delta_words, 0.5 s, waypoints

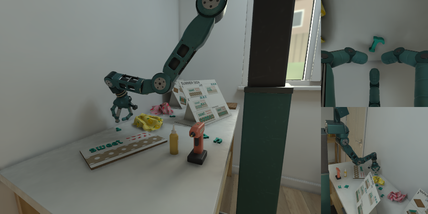R -244 231 839, -28 95 14, -85 -18 -50, 27, tips 0 -22 136, 19 11 136, -19 11 136. Base. Camera 287, -1 19 98, 100 3 0

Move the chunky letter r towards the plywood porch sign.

R right 1 down 12 near 8 tipnear 2 ccw 30 tipright 17 open 1t500500499i500500500m500500500 B500500500
